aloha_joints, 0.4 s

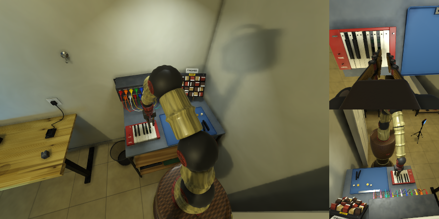R joints 7 18 36 93 -2 33 13, 565 -68 113, 0 -2 -100, -32 -95 2, 16. Torso joints 276. Base. Camera 43 149 963, 54 -36 -76, -55 -84 0
[0.118, 0.319, 0.620, 1.628, -0.038, 0.571, 0.235, 0.12, 0.276, 0.000, 0.000, 0.000]

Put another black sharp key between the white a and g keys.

[0.350, 0.248, 0.651, 1.719, -0.038, 0.518, 0.014, 0.12, 0.276, 0.000, 0.000, 0.000]
